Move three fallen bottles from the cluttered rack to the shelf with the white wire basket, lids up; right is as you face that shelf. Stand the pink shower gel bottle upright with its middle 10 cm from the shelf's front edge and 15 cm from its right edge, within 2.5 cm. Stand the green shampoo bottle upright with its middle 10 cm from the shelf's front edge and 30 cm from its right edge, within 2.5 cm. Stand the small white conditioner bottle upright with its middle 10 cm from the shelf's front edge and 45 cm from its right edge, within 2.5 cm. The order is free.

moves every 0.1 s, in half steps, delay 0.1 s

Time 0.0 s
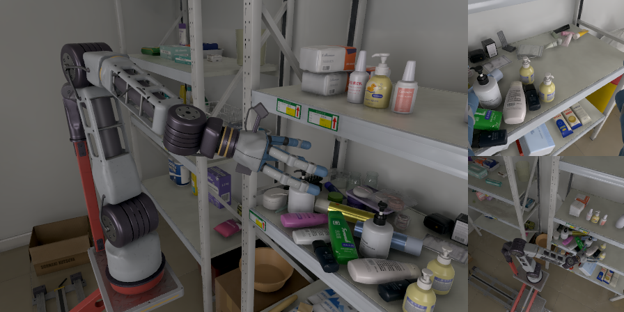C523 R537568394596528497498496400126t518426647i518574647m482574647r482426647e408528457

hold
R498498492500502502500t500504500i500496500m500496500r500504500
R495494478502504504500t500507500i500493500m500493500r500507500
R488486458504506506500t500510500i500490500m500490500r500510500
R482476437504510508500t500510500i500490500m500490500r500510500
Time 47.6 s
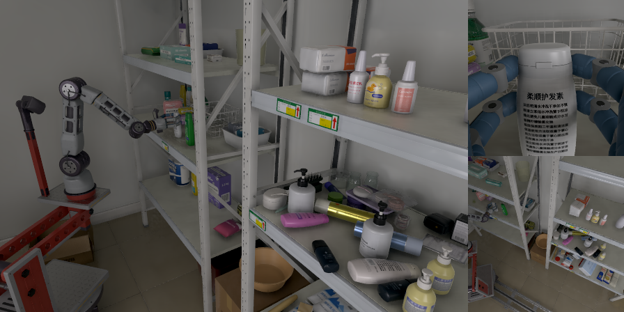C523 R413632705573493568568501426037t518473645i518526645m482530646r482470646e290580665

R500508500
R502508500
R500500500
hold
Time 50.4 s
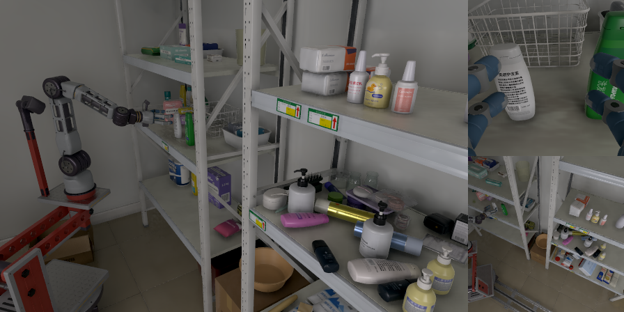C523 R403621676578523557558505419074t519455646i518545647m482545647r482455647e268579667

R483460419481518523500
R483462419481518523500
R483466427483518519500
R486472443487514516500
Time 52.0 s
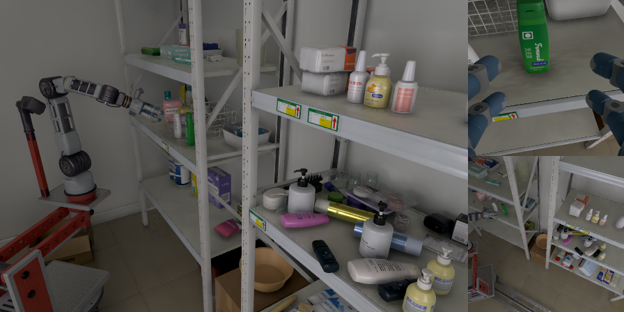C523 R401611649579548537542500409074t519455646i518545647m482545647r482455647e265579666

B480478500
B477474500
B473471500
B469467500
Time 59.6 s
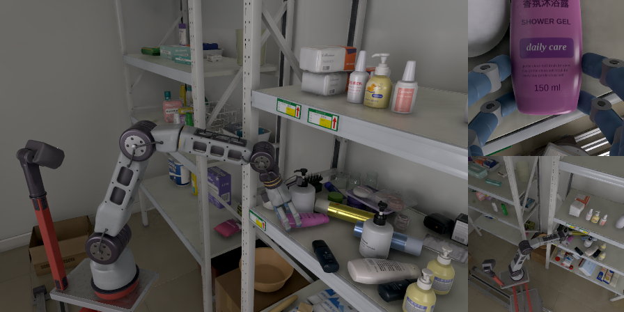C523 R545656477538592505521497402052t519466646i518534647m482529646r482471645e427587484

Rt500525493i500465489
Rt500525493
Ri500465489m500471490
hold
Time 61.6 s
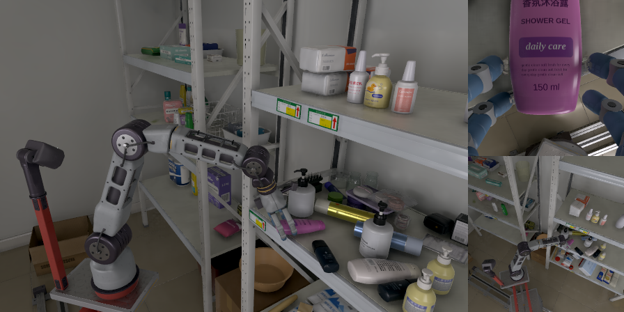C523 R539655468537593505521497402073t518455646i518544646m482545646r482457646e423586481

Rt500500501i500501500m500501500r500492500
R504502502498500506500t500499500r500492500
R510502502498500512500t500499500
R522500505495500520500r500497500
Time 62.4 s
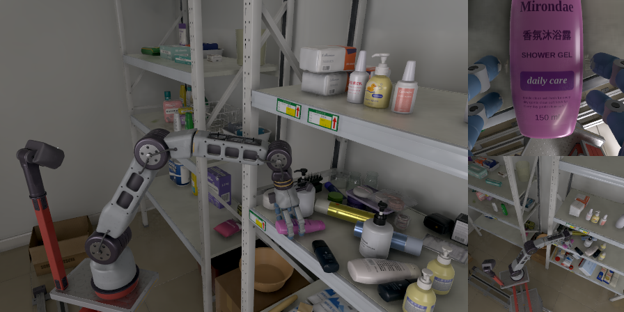C523 R546656469517599500521497402074t518455647i518545646m482545646r482451646e439593481

R526504507
R514502504500500502500
hold
R502502500
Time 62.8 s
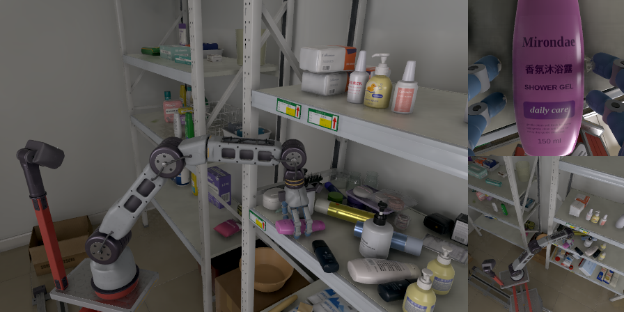C523 R550656470510599499521497402074t518455647i518545646m482545646r482454646e449600481

Rt500501500i500499500m500499500r500501500
Rt500504500i500495500m500495500r500505500
Rt500508500i500492500m500492500r500508500
Rt500510500i500489500m500489500r500511500
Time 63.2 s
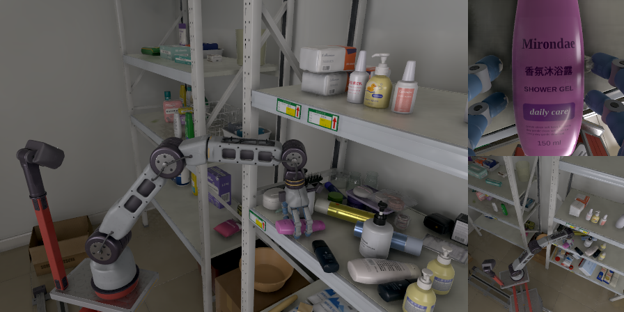C523 R550657470511599499521497402067t518459647i518541646m482541646r482458646e450600481

Rt500511500i500489500m500489500r500512500
Rt500504500i500493500m500493500r500507500
Rt500512498i500482497m500482497r500517497
Rt500520494i500470491m500470491r500529491
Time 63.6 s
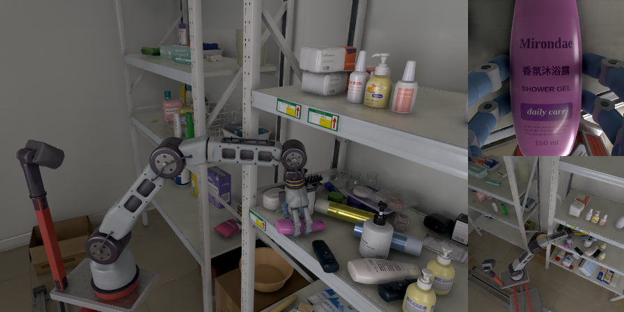C523 R550657470511599499521497402051t518466647i518534647m482534647r482465647e450600481

Rt500524493i500466489m500466489r500534489
R500498500t500524493i500466488m500467488r500534489
hold
hold
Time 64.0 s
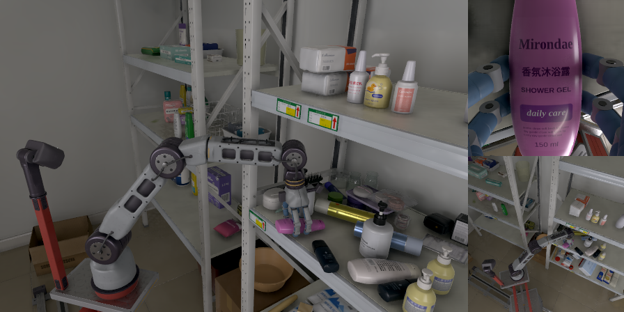C523 R550657470511599499521497402048t518468646i518532646m482532646r482467646e450600481

Rm500467489
hold
hold
R500496500
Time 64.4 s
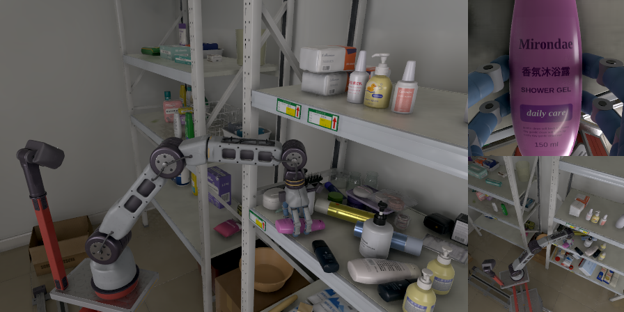C523 R550657470511599499521497402048t518468646i518532646m482532646r482467646e450600481

hold
hold
hold
hold
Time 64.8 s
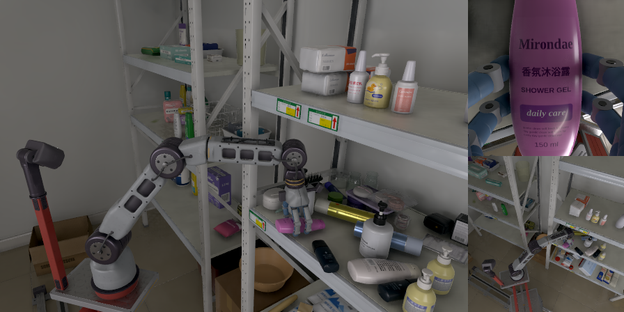C523 R550656470511599499521497402048t518468646i518532646m482532646r482467646e450600481

R500490500
R498478500
R494472498502498496500
R488470498506496492500
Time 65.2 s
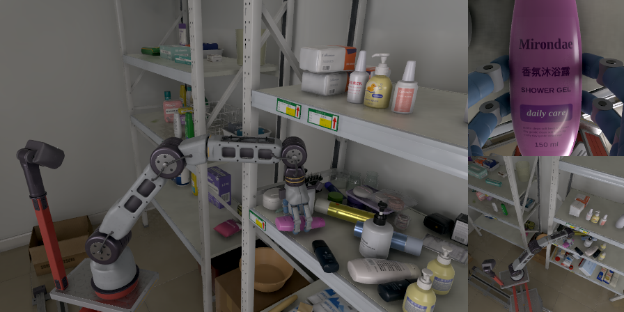C523 R550654470511599500521497402048t518468646i518532646m482532646r482467646e450601481

R474470497510494486500
R460472499517492481500
R448468498517490475500
R442464496517490473500
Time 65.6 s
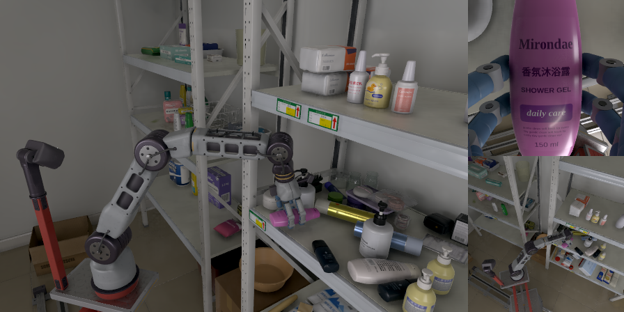C523 R543647470525596511527504404048t518468646i518532646m482532646r482467646e434591479

R438456498515490473500
R438454498515490473500
R434452498513490470500
R432450498511492470500
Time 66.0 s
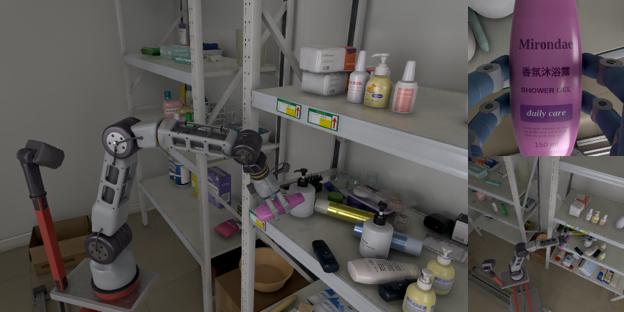C523 R530637470543587524536508407048t518468646i518532646m482532646r482467646e411582481

R432450500509494470500
R434452500509494470500
R432452500507496468500
R434452500507496468500
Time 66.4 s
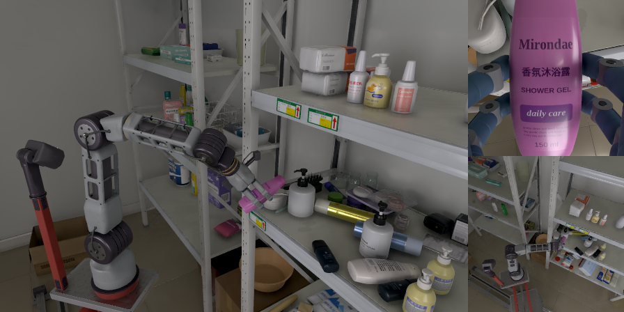C523 R516626470561573531541505409048t518468646i518532646m482532646r482467646e390579487

R442456502505498472500
R452466500505500478500
R464474501503500484500
R476484499502500490500
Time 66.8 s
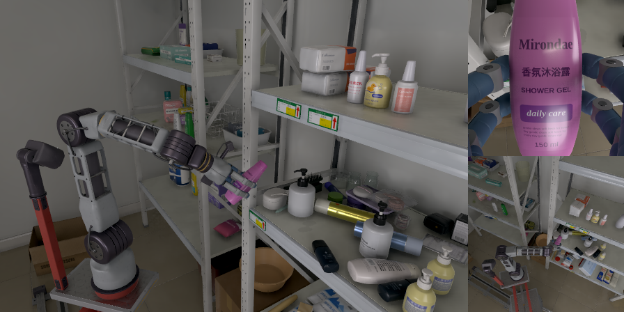C523 R506619470572561534542501409048t518468646i518532646m482532646r482467646e378579492

R488492502500500494500
hold
R500498500
hold
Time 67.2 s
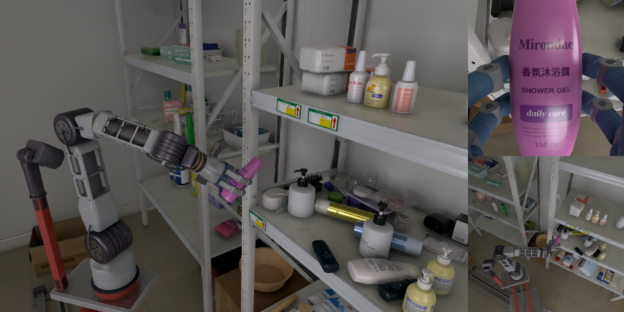C523 R504617471574558534542500409048t518468646i518532646m482532646r482467646e374580495

hold
B501502500
B504505500
B510510500
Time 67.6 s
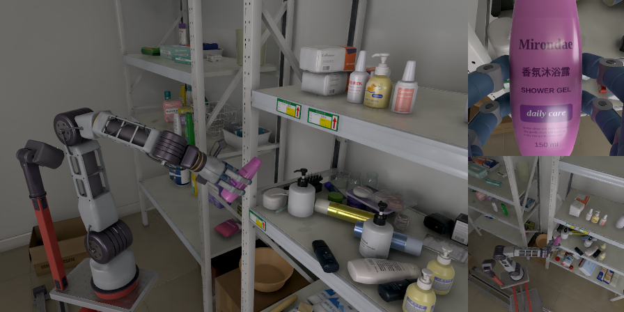C523 R503617471574558534542500409048t518468646i518532646m482532646r482467646e373580495

B515516500
B520522500
B524526499
B528531499
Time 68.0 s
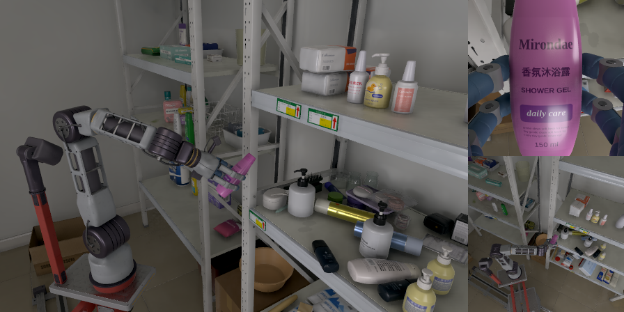C523 R497617481574558534542500409048t518468646i518532646m482532646r482467646e367580505

B532536499
B536540500
B540543500
B542546499
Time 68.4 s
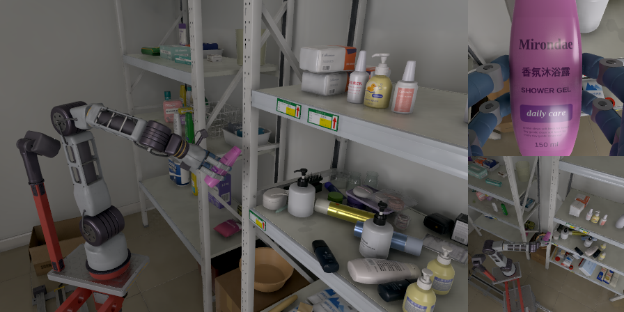C523 R487617497574558534542500409048t518468646i518532646m482532646r482467646e359580519

B544549499
B546551499
B548552499
B548553499
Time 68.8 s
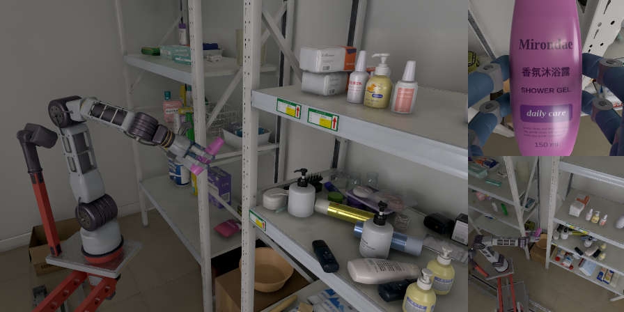C523 R469617524574558534542500409048t518468646i518532646m482532646r482467646e340580549

B548554499
B549554499
B548553499
B546551499
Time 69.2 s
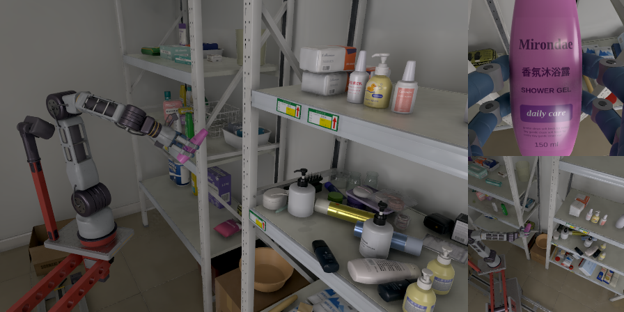C523 R452617550574558534541500409048t518468646i518532646m482532646r482467646e323580576

B544549499
B542547499
B540545500
B537541500
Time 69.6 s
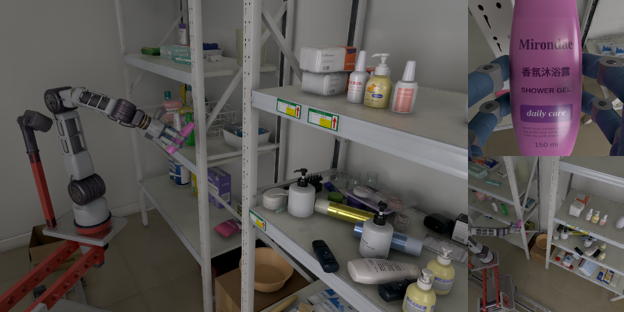C523 R439617571575558533541500409048t518468646i518532646m482532646r482467646e311580593

B533537500
B529532499
B525528499
B520523499
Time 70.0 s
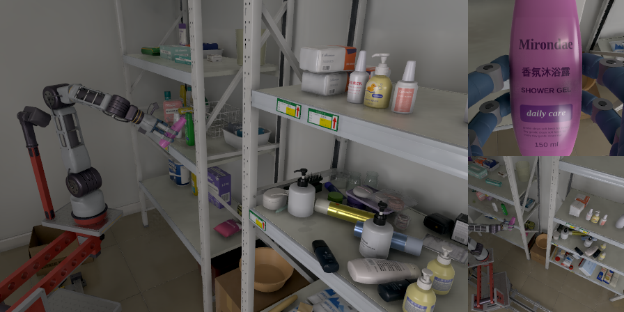C523 R427617589575558533541500409048t518468646i518532646m482532646r482467646e298580615

B516518500
B511512500
B506507500
hold
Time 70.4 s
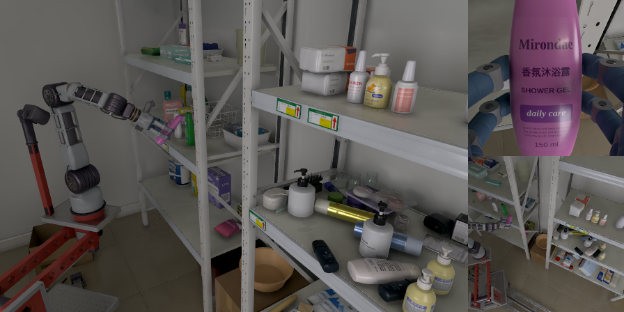C523 R423617596575558533541499409048t518468646i518532646m482532646r482467646e294580621

hold
hold
hold
hold
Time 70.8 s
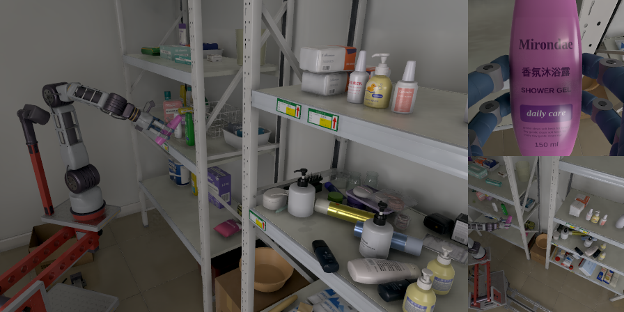C523 R423617596575558533541500409048t518468646i518532646m482532646r482467646e293580622

R506504508502498496500
R515510521506496490500
R527518537511492484500
R534526549515490479500
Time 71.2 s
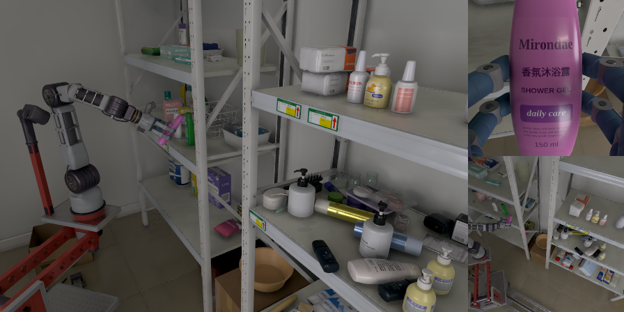C523 R426619600577551538544501410048t518468646i518532646m482532646r482467646e294579621

R540532557519488475500
R544532564519488473500
R546534566519490471500
R544534568519492469500
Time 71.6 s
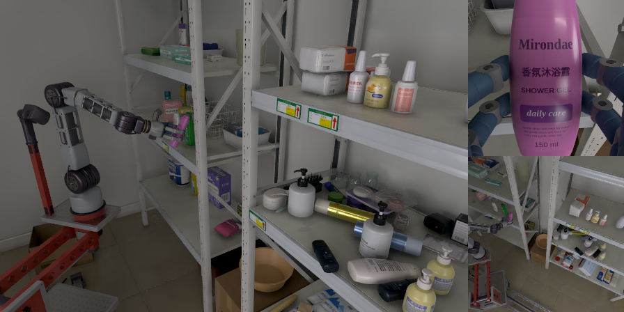C523 R436625614582529550552503414048t518468646i518532646m482532646r482467646e301579617

R544534570519492469500
R544534570519494469500
R542536568519496469500
R540534565517500467500
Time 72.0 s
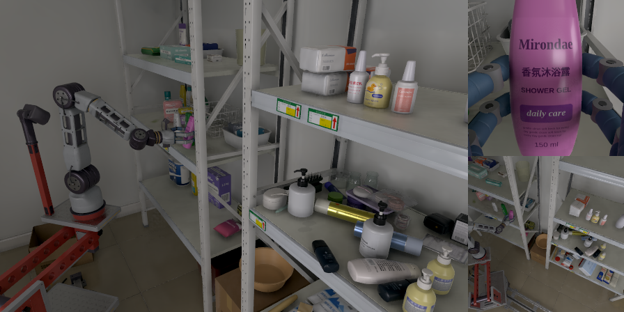C523 R444631628583506556556503417048t518468646i518532646m482532646r482467646e311579613

R536532561513502468500
R530530553511504472500
R525530539509504480500
R519530525504502488500
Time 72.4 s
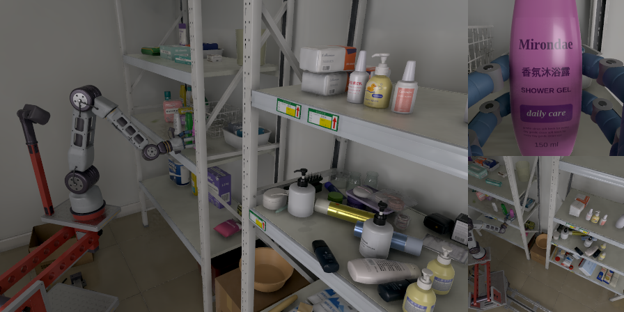C523 R452638641583481553554499416048t518468646i518532646m482532646r482467646e333583613

R512526512
R506520504
R502512502
hold
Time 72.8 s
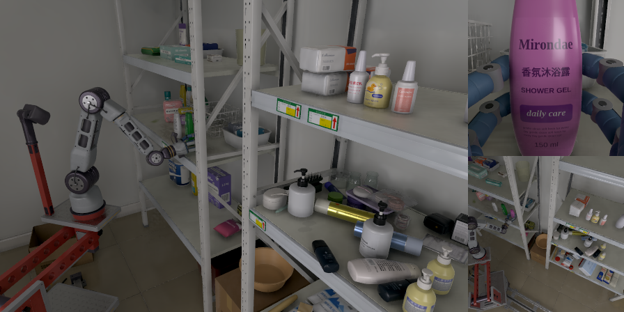C523 R453643642582479553554498416048t518468646i518532646m482532646r482467646e339584613

hold
hold
hold
hold
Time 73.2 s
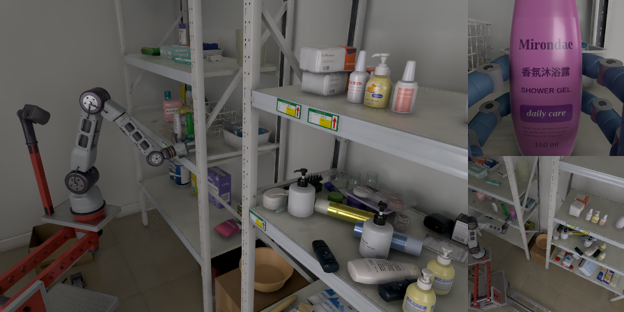C523 R453643643582479553554498416048t518468646i518532646m482532646r482467646e339584613

hold
R502500500498500504500
R502504500496500504500
R502506500
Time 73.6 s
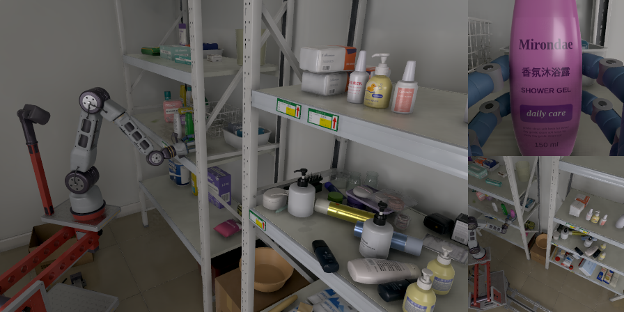C523 R454643643583481553554498416048t518468646i518532646m482532646r482467646e339584613

R500508500
R500506500
R500508500
R500508500
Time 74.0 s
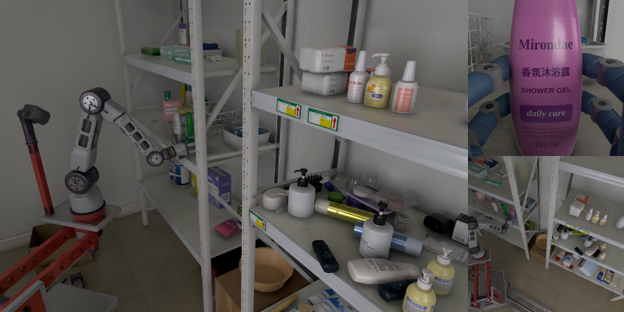C523 R454644643583482553554497416048t518468646i518532646m482532646r482467646e339584613

R500500500
hold
hold
R500500500
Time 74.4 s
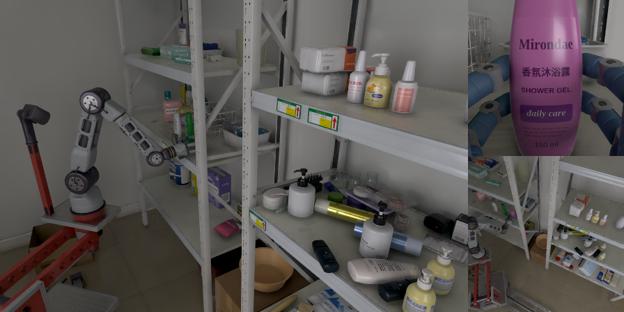C523 R454644643583482553554497416048t519468646i518532646m482532646r482467646e339585613

hold
hold
Rt500518495i500474492m500474492r500526493
Rt500506499i500491499m500491499r500509499
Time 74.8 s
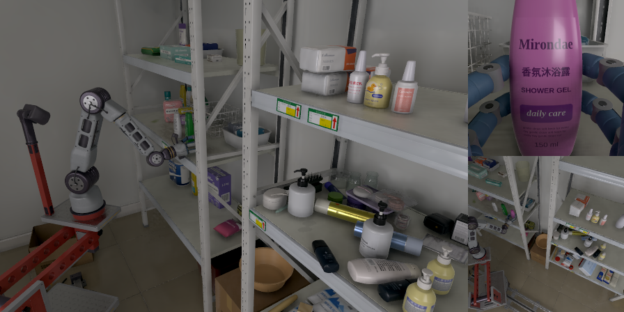C523 R454644643583482553554497416048t519468646i518532646m482532646r482467646e339585613

Rt500499500i500500501m500500501r500500501
Ri500501500m500501500r500499500
hold
Rt500499500i500500499m500500499r500500499
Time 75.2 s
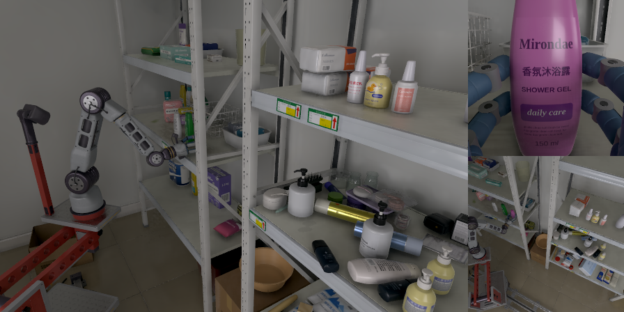C523 R454644643583482553554497416053t519466646i518535647m482535647r482465647e339585613

Rt500497500i500502500m500502500r500498500
Rt500495500i500504500m500504500r500496500
Rm500504500r500496500
Rt500498500i500502500r500498500
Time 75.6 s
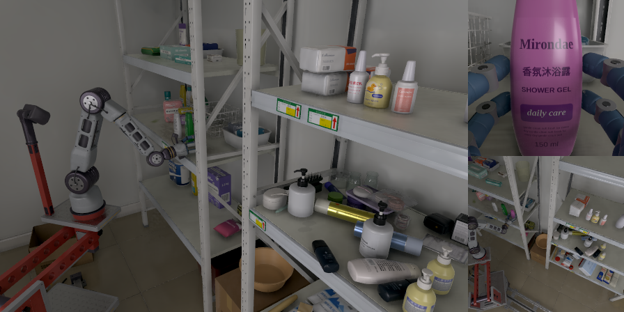C523 R454644643583482553554497416059t519463646i518537647m482537647r482463646e339585613

R498500498t500499500i500501500r500499500
R486498490t500496500i500504500m500504500r500496500
R473494481500500502500t500492500i500508500m500508500r500492500
R463480465498498510500t500490500i500511500m500511500r500490500
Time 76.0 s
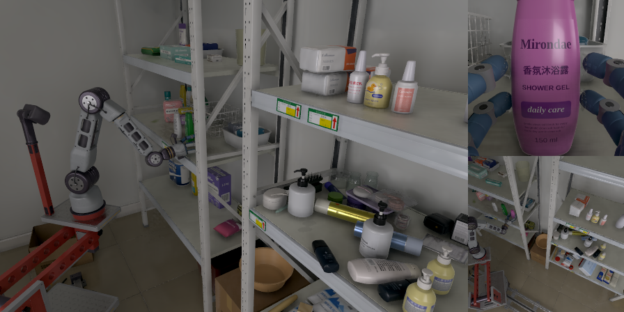C523 R452644641583482553554498416065t519459646i518540647m482540647r482460646e339584613

R460464453493496518500t500489500i500511500m500511500r500489500
R462450443489496526500i500508500
R466442441487498532500
R468436437483502533500m500502500
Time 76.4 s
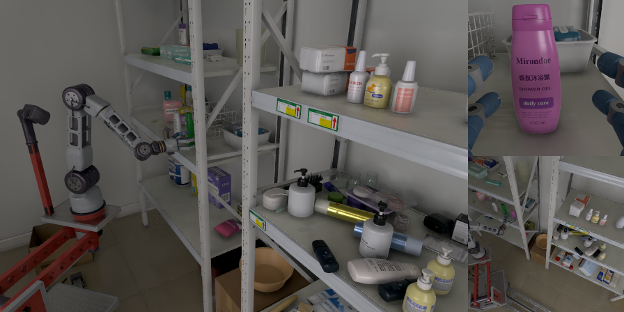C523 R443635629583500556556502417089t519447646i518552647m482552647r482448646e316579612

R468434435481506533500
R466436433481508533500
R468438433481512531500
R472440433481514531500
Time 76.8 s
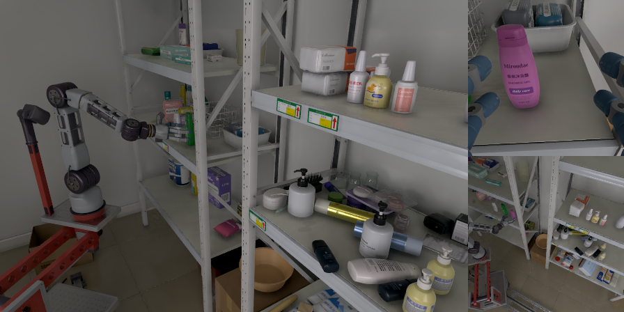C523 R437623616582525551552503415090t519447646i518553647m482553647r482447646e302579616

R476444437481514529500
R482456445483514523500
R487468462489510518500
R493484480494506510500
